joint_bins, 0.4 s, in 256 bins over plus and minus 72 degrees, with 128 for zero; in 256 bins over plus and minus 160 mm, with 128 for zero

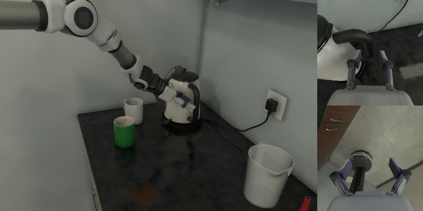R joints 116 0 68 0 -49 0, 679 -248 244, 0 0 -100, 0 -100 0, 96. L joints 93 68 51 115 -27 36, 461 910 148, 68 50 -54, 54 -83 -9, 48. Torso joints 818. Camera 708 8 594, -34 83 -44, 92 39 3

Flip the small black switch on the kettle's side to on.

128 128 128 128 128 128 255 132 131 129 89 133 135 1 128
